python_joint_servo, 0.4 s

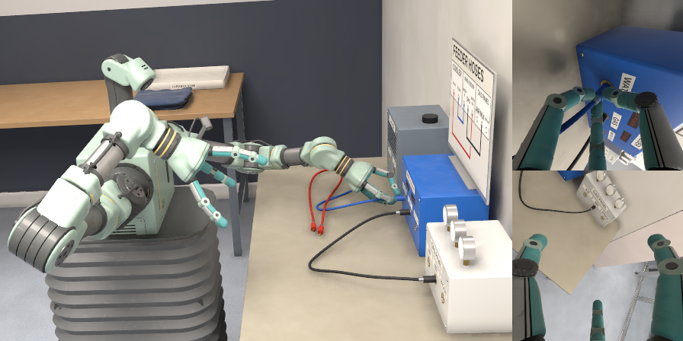R joints 40 103 18 140 -104 97 -88, 325 -351 350, 78 7 -62, 27 -94 23, 142, tips 0 -82 147, 71 41 147, -71 41 147. L joints 55 40 -50 93 -156 60 50, 711 219 62, 81 -27 -52, 58 48 66, 11, tips 0 17 145, 11 -6 146, -9 -7 145. Torso joints 298. Base. Camera 455 -1622 880, -7 93 -36, 100 5 -6
right.servo_j([0.701, 1.800, 0.318, 2.441, -1.810, 1.700, -1.533])
right.gripper.move(0.142)
right.move_thumb(0.000, -0.082, 0.147)
right.move_index(0.071, 0.041, 0.147)
right.move_middle(-0.071, 0.041, 0.147)
left.servo_j([0.966, 0.706, -0.867, 1.629, -2.714, 1.047, 0.877])
left.gripper.move(0.011)
left.move_thumb(0.000, 0.017, 0.145)
left.move_index(0.011, -0.006, 0.146)
left.move_middle(-0.009, -0.007, 0.145)
torso.move(0.298)
base.move(0.000, 0.000, 0.000)

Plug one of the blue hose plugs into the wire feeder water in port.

right.servo_j([0.704, 1.799, 0.318, 2.442, -1.809, 1.702, -1.533])
left.servo_j([0.969, 0.705, -0.868, 1.626, -2.712, 1.048, 0.875])
left.gripper.move(0.029)
left.move_thumb(0.000, 0.022, 0.147)
left.move_index(0.019, -0.011, 0.146)
left.move_middle(-0.019, -0.011, 0.146)
base.move(0.000, 0.000, 0.001)
